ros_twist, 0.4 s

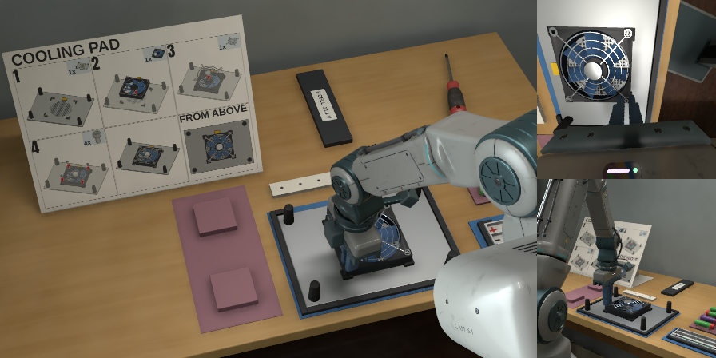R 416 278 47, 0 0 -100, -91 -41 0, 7. Base. Camera -353 355 1181, 64 5 -77, 7 -100 -1

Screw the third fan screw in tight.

twist: {linear: {x: 0.001, y: 0.001, z: 0.000}, angular: {x: 0.01, y: 0.00, z: -2.09}}
gripper: {position: 0.000}
cmd_vel: {linear: {x: 0.000, y: 0.000}, angular: {z: 0.000}}
